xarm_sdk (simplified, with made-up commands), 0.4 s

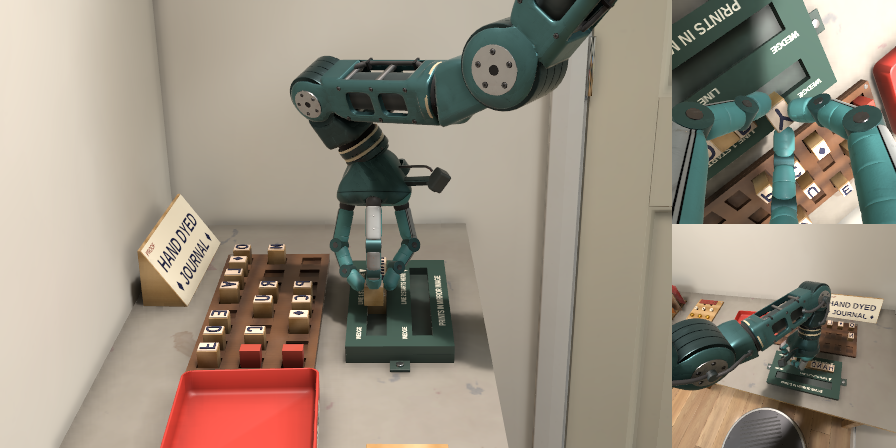R 294 -304 74, 17 37 -92, 97 8 21, 19, tips 0 -21 152, 11 6 150, -18 10 153. Camera 713 736 601, -31 -87 -37, -94 35 -3
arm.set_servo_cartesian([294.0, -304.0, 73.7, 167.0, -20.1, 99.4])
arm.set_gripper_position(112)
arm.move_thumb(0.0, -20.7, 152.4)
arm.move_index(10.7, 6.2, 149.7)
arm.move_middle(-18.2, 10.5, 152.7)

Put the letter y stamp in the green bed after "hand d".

arm.set_servo_cartesian([292.6, -301.7, 67.0, 167.3, -20.8, 99.3])
arm.set_gripper_position(29)
arm.move_thumb(0.0, -14.7, 150.2)
arm.move_index(10.4, 5.9, 149.6)
arm.move_middle(-10.6, 5.7, 149.5)
